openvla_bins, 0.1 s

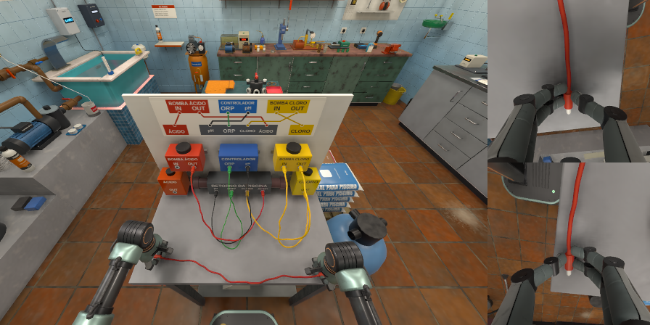R 283 411 641, 7 68 73, -21 -70 68, 5, tips 0 -11 144, 12 11 145, -12 12 146. L -330 368 683, -7 68 73, -22 70 -68, 5, tips 0 11 144, 12 -10 145, -12 -12 147. Base. Head 0 46. Camera 763, 0 -70 -72

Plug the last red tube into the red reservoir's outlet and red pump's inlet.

128 125 124 128 128 128 0 128 128 128 128 128 128 128 128 128 128 125 124 128 128 128 0 128 128 128 128 128 128 128 128 128 128 128 128 128 128
